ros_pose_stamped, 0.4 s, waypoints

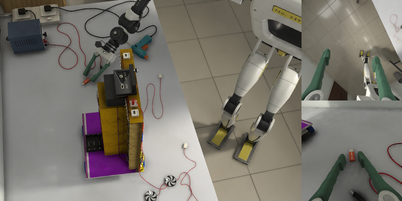R 534 -761 25, 85 -14 -51, -17 -99 0, 36. L 580 477 654, 0 0 -100, 0 -100 0, 124. Camera 1373 30 1580, -48 -25 -84, -53 85 5
right_pose: {position: {x: 0.5341, y: -0.7605, z: 0.0254}, orientation: {x: 0.866, y: -0.076, z: 0.492, w: 0.040}}
right_gripper: {position: 0.0360}
left_pose: {position: {x: 0.5804, y: 0.4769, z: 0.6541}, orientation: {x: -1.000, y: 0.000, z: 0.000, w: 0.000}}
left_gripper: {position: 0.1240}

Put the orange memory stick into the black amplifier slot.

right_pose: {position: {x: 0.5380, y: -0.7608, z: 0.0181}, orientation: {x: 0.867, y: -0.076, z: 0.491, w: 0.041}}
right_gripper: {position: 0.0335}
left_pose: {position: {x: 0.5802, y: 0.4771, z: 0.6541}, orientation: {x: -1.000, y: 0.000, z: 0.000, w: 0.000}}
